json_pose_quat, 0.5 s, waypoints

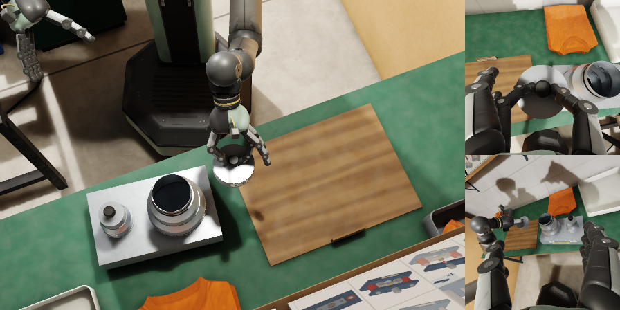R 482 -159 498, 66 57 -50, 44 -82 -36, 126, tips 0 -75 145, 23 74 147, 0 74 147, -23 74 147. L 638 216 289, 63 10 -77, 16 -99 0, 20, tips 0 20 144, 23 -77 145, 0 -18 145, -23 -79 145. Base. Camera 1100 238 1642, -33 -2 -94, -3 100 -1
{"right": {"position": [0.482, -0.159, 0.498], "rotation": [0.272, -0.857, -0.120, -0.421], "gripper": 0.126, "thumb": [0.000, -0.075, 0.145], "index": [0.023, 0.074, 0.147], "middle": [0.000, 0.074, 0.147], "ring": [-0.023, 0.074, 0.147]}, "left": {"position": [0.638, 0.216, 0.289], "rotation": [0.028, -0.937, -0.076, -0.341], "gripper": 0.020, "thumb": [0.000, 0.020, 0.144], "index": [0.023, -0.077, 0.145], "middle": [0.000, -0.018, 0.145], "ring": [-0.023, -0.079, 0.145]}, "base": [0.000, 0.000, 0.000]}

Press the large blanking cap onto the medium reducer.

{"right": {"position": [0.482, -0.160, 0.498], "rotation": [0.272, -0.857, -0.121, -0.421]}, "left": {"position": [0.652, 0.114, 0.317], "rotation": [-0.002, -0.939, -0.002, -0.343], "gripper": 0.005, "thumb": [0.000, -0.010, 0.128], "index": [0.023, -0.078, 0.145], "middle": [0.000, 0.026, 0.117]}}
